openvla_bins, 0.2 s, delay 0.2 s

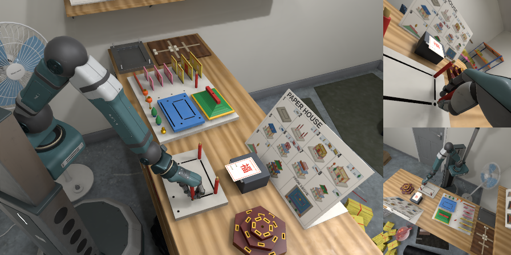R 3 234 981, 10 76 64, 97 6 -23, 7, tips 15 36 124, 24 56 125, 6 58 125. Base. Camera 928, 1 -70 -72

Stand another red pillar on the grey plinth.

128 128 128 128 128 128 0 128 128 128 128 128 128 128 128 128 128 128 128
